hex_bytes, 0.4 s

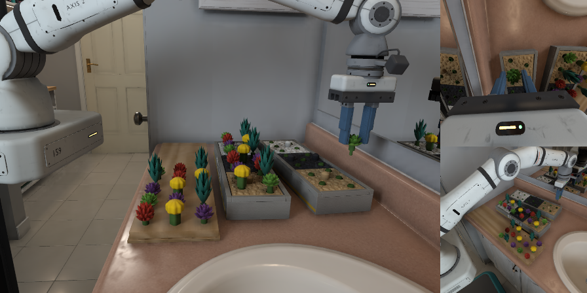R 271 147 586, -1 100 1, -98 -1 -20, 33. Base. Camera 302, 1 28 96, 100 -2 0

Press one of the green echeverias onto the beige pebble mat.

8037949D37E980B826FC9800800800
